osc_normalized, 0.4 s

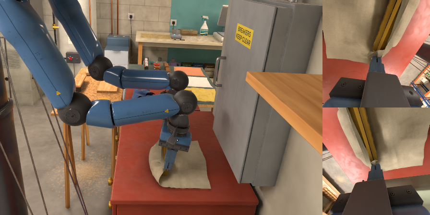R 514 -182 980, -15 0 -99, 98 -12 -15, 2. L 513 20 980, -16 0 -99, -98 -12 16, 2. Base. Camera 417 -979 1530, 7 91 -40, 100 -5 6

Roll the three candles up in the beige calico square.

[0.047, -0.005, -0.063, 0.015, 0.034, 0.123, 0.91, 0.048, 0.005, -0.065, -0.015, 0.018, -0.123, 0.99, 0.000, 0.000, 0.000]
